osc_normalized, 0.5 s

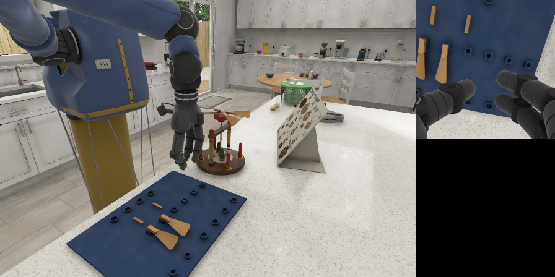R 818 -152 187, -6 2 -100, -34 94 4, 24, tips 0 -24 176, 15 23 178, -15 22 179. Base. Camera 1274 -556 530, -62 67 -42, 73 68 0

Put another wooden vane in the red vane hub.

[0.107, -0.453, -0.474, -0.025, 0.011, -0.140, 0.68, 0.000, 0.000, 0.000, 0.000, 0.000, 0.000, 0.000, 0.000, 0.000, 0.000, 0.000, 0.000]
